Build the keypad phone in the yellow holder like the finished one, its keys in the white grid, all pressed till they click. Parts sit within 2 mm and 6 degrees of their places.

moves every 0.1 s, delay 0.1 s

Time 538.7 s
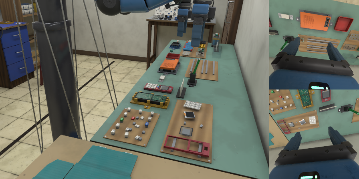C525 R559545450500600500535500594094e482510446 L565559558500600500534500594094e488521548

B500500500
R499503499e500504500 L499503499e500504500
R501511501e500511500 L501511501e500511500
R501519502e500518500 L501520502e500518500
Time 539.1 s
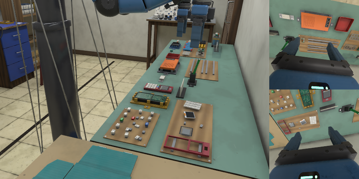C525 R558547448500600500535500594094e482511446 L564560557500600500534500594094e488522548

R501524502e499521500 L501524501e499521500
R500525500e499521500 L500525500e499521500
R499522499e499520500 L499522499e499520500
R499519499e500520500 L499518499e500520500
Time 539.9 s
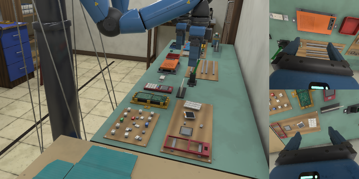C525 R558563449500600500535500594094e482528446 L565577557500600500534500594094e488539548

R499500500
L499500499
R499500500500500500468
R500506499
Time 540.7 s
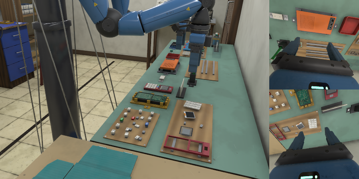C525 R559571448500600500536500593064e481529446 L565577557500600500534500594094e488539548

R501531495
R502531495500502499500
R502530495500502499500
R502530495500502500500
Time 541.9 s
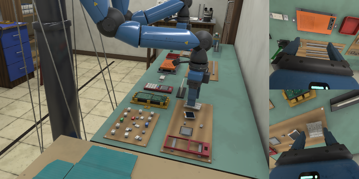C525 R561601443500600500542500591062e482528444 L565577557500600500534500594094e488539548

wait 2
R501506501
R502512503
R502510502
R501506501
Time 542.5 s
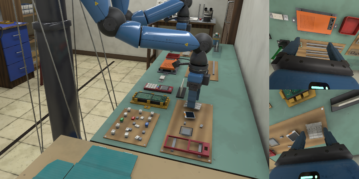C525 R561604444500600500542500591062e483527444 L565576557500600500534500594094e488539548

R500503500
hold
hold
R499499500500500500460
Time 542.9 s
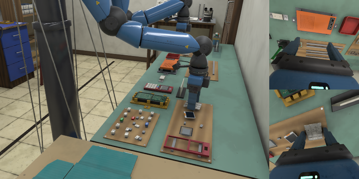C525 R561606444500600500542500591062e484527444 L565576557500600500534500594094e488539548

R499500500499500500460
R500500500499500500460
hold
hold
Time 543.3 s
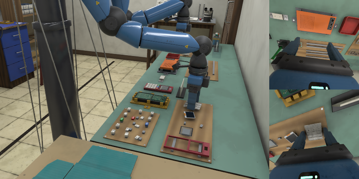C525 R561606444500600499542501591055e484527445 L565577557500600500534500594094e488539548

R499500500501500500490
R500500500501500500490
R500500500500500500490
hold
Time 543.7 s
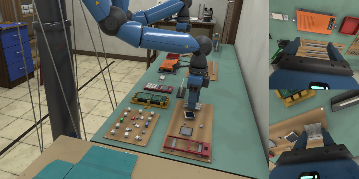C525 R561605444500600500542500591052e484527444 L565576557500600500534500594094e488539548

hold
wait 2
R499492500
R498485500
R493484502
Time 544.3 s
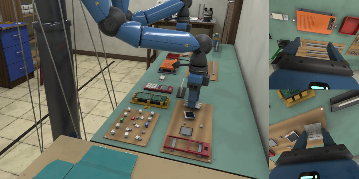C525 R561603444500600500542500591052e483527444 L565577557500600500534500594094e488539548

R484487505
R471491509500498500500
R460494512500496500500
R454498514500496500500
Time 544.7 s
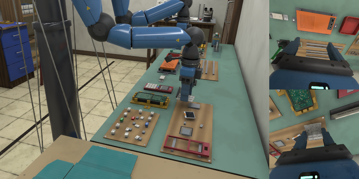C525 R552598446500600500540500592052e474532445 L565577557500600500534500594094e488539548

R452500515500496500500
R452500514500496500500
R452501514500496501500
R456503513500496501500
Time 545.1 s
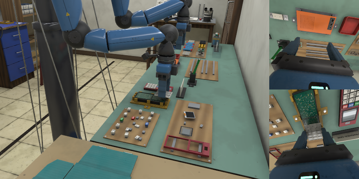C525 R530598452501600500534500594052e452539446 L565576557500600500534500594094e488539548

R461504512500496501500
R472505508
R484506505
R492506503
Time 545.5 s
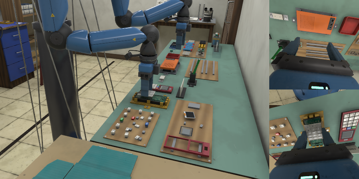C525 R515600456500600499530501595052e437540445 L565576557500600500534500594094e488539548

R496503502
R498501501
hold
hold
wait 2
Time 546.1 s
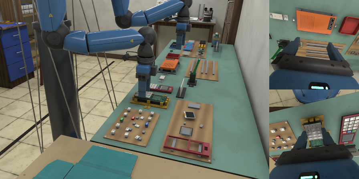C525 R513601457500600500530500595052e435540444 L565576557500600500534500594094e488539548

R500502499
R500505499
R500506499500499500500
R500505500
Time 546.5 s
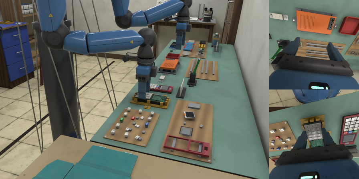C525 R513602457500600500530500595052e435540444 L565577557500600500534500594094e488539548

hold
R500503500
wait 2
R500502500
R500500500500500500510
R500500500500500500506
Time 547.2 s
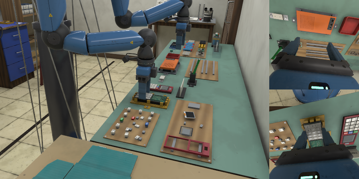C525 R514603457500600500530500596052e435540444 L564577557500600500534500594094e488539548

hold
hold
hold
hold
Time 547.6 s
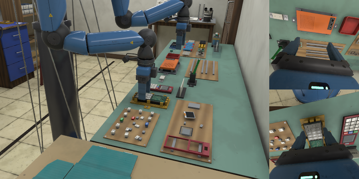C525 R514603457500600500530500596058e435540444 L565577557500600500534500594094e488539548

hold
hold
R500492500
R501485499
R507488493
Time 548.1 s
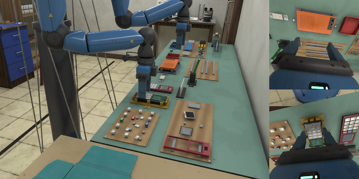C525 R514600457500600500529500596058e435540444 L565576557500600500534500594094e488539548

R515494487500498500495
R525498479500496500500
R534499471500494500500
R538499468500493500500
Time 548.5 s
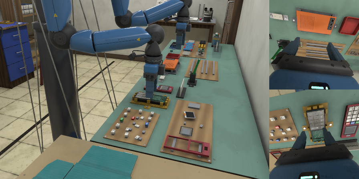C525 R522598450500600500525500597056e441540445 L565576557500600500534500594094e488539548

R538499467499493500500
R538499467499492500500
R538499468500492499500
R535501470500494499500
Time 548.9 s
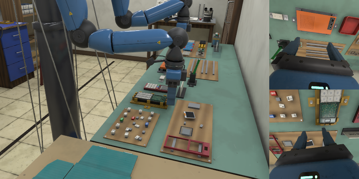C525 R540598435500600500514500599053e458538443 L565576557500600500534500594094e488539548

R531503473499495500500
R523505481499496500500
R514506488
R507505494
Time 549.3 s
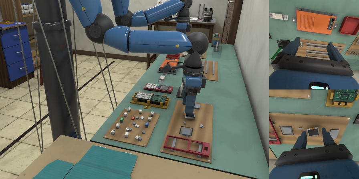C525 R552600425499600500507500600053e473532439 L565577557500600500534500594094e488539548

R503502497500500499500
R500501499
hold
hold
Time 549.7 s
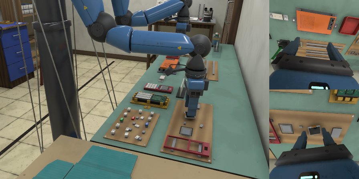C525 R554601424500600500507500600053e476531438 L565576557500600500534500594094e488539548

hold
hold
R500506501
R500511501
R500510501
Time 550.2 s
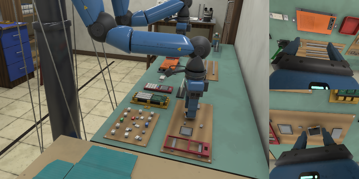C525 R554603424500600500507500600053e476531438 L565576557500600500534500594094e488539548

R501506500
R500503500
hold
R500500500500500500460
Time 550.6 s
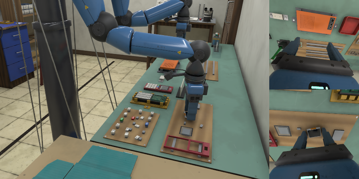C525 R554605424500600500507500600053e476531438 L565577557500600500534500594094e488539548

R500500500500500500460
R500499500500500500460
hold
hold
R500500500500500500490
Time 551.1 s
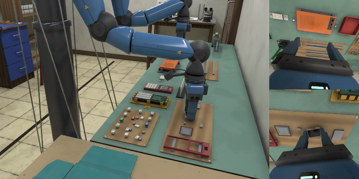C525 R554605424500600500507500600043e477531438 L565577557500600500534500594094e488539548

R500500500500500500490
R500500500500500500490
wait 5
R500492500
R499485501
R494484506500501500500
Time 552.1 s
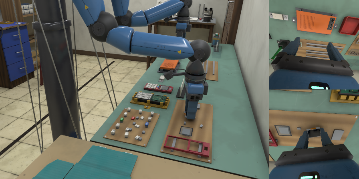C525 R554604424500600500507500600043e476531438 L565577557500600500534500594094e488539548

R487487513500502500500
R478491523500505500500
R471495531500508500500
R467498536500510500500
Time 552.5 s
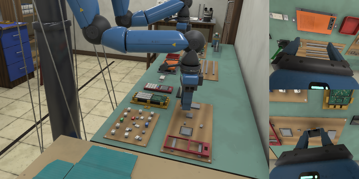C525 R548598430501600500511500599043e469534441 L565577557500600500534500594094e488539548

R466499537500510501500
R468502534501509501500
R472504530501508500500
R479505522
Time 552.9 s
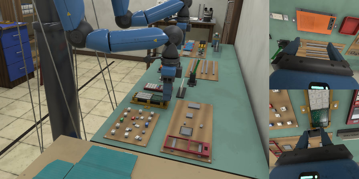C525 R533598445500600499525500597043e453539445 L565576557500600500534500594094e488539548

R487506514500502500500
R493505507
R497503503
R499501502
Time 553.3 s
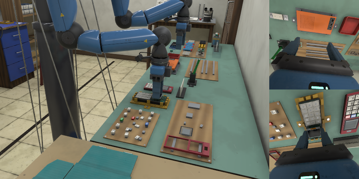C525 R526600452501600499530500595043e447540446 L565576557500600500534500594094e488539548

hold
hold
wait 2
R500504500
R500509500
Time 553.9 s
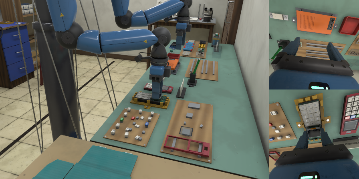C525 R526600453500600500530500595043e446540446 L565576557500600500534500594094e488539548

R500511500
R500511500
R500511500
hold
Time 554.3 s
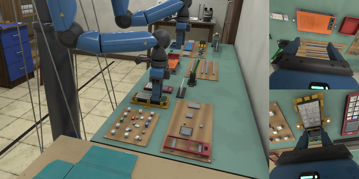C525 R526603453501600500530500595043e447539446 L564576557500600500534500594094e488539548

hold
R500505500
R500501500500500500510
R500500500500500500506
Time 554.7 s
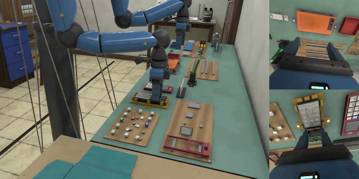C525 R526603453501600500530500595043e447540446 L564577557500600500534500594094e488539548

hold
R499500500
hold
hold
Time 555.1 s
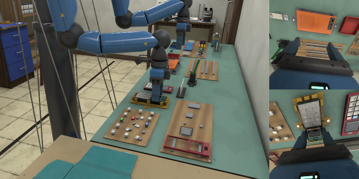C525 R526603453500600500530500595053e447540446 L565577557500600500534500594094e488539548

hold
hold
hold
hold
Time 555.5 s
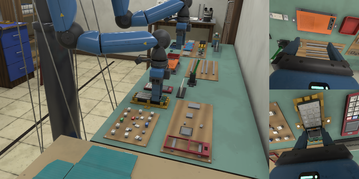C525 R526603453501600500530500595049e446540446 L565576557500600500534500594094e488539548

R500492500
R501485499
R506488491
R513494482500501501476
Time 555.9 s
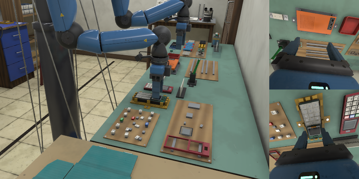C525 R527599452501600500530500595049e446540446 L565576557500600500534500594094e488539548

R522497471500503501500
R529499462500505500500
R531500458500506500500
R532500457500506500500
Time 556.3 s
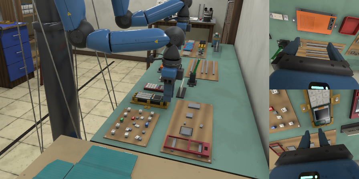C525 R538598438500600500535500594025e456538444 L565576557500600500534500594094e488539548

R532499457500506499500
R531499458499506500500
R530502460499505500500
R528504463500504499500
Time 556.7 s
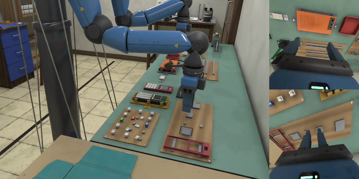C525 R552598420499600500543500590025e473532437 L565576557500600500534500594094e488539548

R520507473500503499500
R511509484
R505507492
R503504497
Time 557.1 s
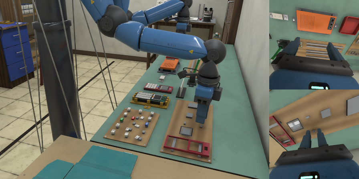C525 R560601409500600501547499588025e485525431 L565577557500600500534500594094e488539548

hold
R500500500
hold
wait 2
R499506500
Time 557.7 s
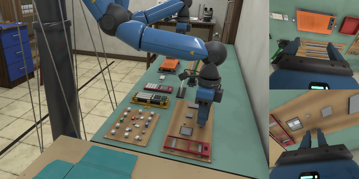C525 R561602409500600500547500589025e486524430 L565577557500600500534500594094e488539548

R499512500
R499511500
R500506500
R501502500
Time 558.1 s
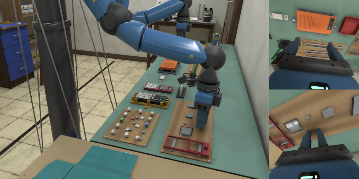C525 R560606409500600500547500589025e487523430 L565576557500600500534500594094e488539548

hold
hold
R499500500500500500475
hold
R500500500
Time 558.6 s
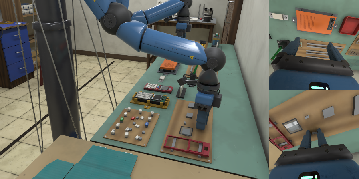C525 R561607409500600500547500589025e487523430 L565576557500600500534500594094e488539548

hold
hold
hold
hold
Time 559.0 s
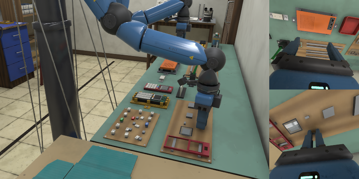C525 R561607409500600500547500589015e488523430 L565577557500600500534500594094e488539548

hold
R500492500
R499484501
R496482506500499500500
R491485513
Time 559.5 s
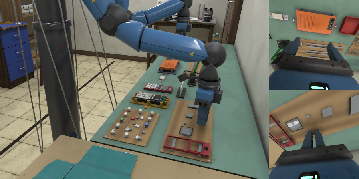C525 R561602409501600500546500589015e486524430 L565577557500600500534500594094e488539548

R484488525500497501500
R478492535500496501500
R475496541500495500500
R473499543500494500500
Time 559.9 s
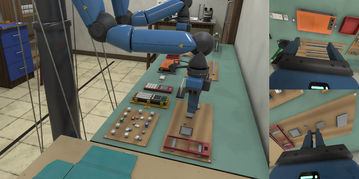C525 R553597421500600500542500591015e476531436 L565577557500600500534500594094e488539548

R473501543500494500500
R473501543501494500500
R475502540501495500500
R477503535500496501500
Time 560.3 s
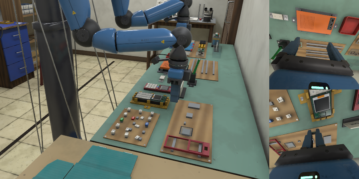C525 R540597440501600500533500594015e461537443 L565576557500600500534500594094e488539548

R483504526500497501500
R490505516
R495504509
R498502504
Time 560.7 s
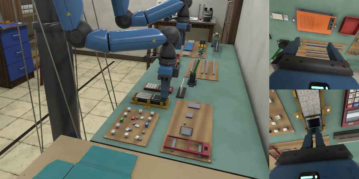C525 R533599450500600499530501595015e454539446 L565576557500600500534500594094e488539548

R499501502
hold
hold
hold
hold
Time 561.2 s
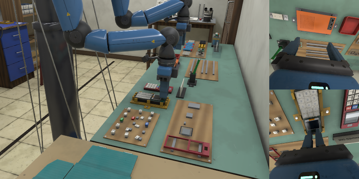C525 R533600451500600500530500595015e453539446 L565576557500600500534500594094e488539548

R501504499
R501508499
R500511500
R500511500
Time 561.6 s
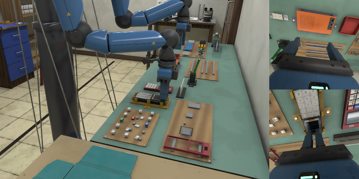C525 R533602451499600500530500595015e454539446 L565576557500600500534500594094e488539548

R500511500
hold
hold
R500505500
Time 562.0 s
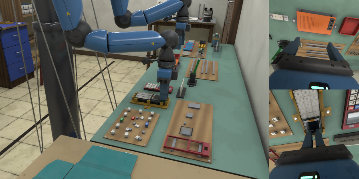C525 R533602451500600500530500595015e454538446 L564576557500600500534500594094e488539548

R500501499500500500510
R500500500500500500506
hold
R500500500500500499500
